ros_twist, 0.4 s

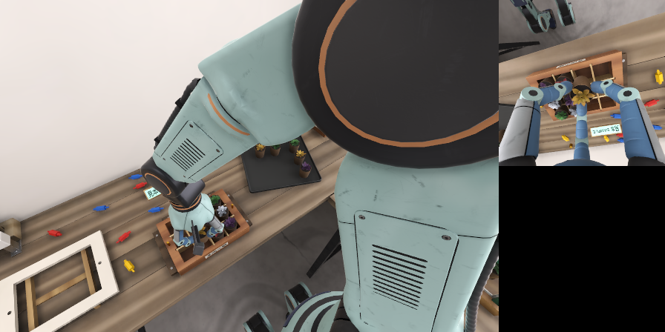R 305 151 106, -1 -1 -100, 67 74 -1, 32, tips 0 -25 146, 21 12 146, -20 11 146. Base. Camera 39 171 657, 53 -33 -78, -52 -85 0

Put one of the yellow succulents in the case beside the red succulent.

twist: {linear: {x: -0.002, y: 0.007, z: -0.096}, angular: {x: 0.00, y: 0.00, z: 0.00}}
gripper: {position: 0.017}
thumb: {thumb_x: 0.000, thumb_y: 0.000, thumb_z: 0.000}
index: {index_x: 0.000, index_y: 0.000, index_z: 0.000}
middle: {middle_x: 0.000, middle_y: 0.000, middle_z: 0.000}
cmd_vel: {linear: {x: 0.000, y: 0.000}, angular: {z: 0.000}}
